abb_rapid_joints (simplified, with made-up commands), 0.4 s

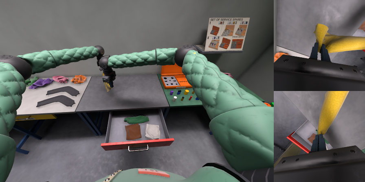R joints 91 12 -100 91 90 -80 17, 753 158 1062, 0 0 -100, 89 -47 0, 1. L joints 91 34 -101 72 94 -80 -42, 969 249 1066, 0 0 -100, -98 -19 0, 11. Torso joints 816. Base. Head -5 44. Camera 150 -3 1578, 71 -6 -70, -9 -100 0
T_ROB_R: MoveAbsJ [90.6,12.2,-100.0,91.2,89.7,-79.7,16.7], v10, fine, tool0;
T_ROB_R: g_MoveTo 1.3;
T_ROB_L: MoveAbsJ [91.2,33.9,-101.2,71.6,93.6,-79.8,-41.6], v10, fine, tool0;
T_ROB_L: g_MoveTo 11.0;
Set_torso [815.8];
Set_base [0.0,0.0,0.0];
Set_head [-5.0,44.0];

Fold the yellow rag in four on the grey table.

T_ROB_R: MoveAbsJ [91.0,12.0,-99.5,91.1,90.2,-80.3,18.3], v30, fine, tool0;
T_ROB_R: g_MoveTo 0.0;
T_ROB_L: MoveAbsJ [91.6,34.2,-100.8,71.8,93.8,-80.5,-41.7], v30, fine, tool0;
T_ROB_L: g_MoveTo 6.8;
Set_head [-5.1,44.0];
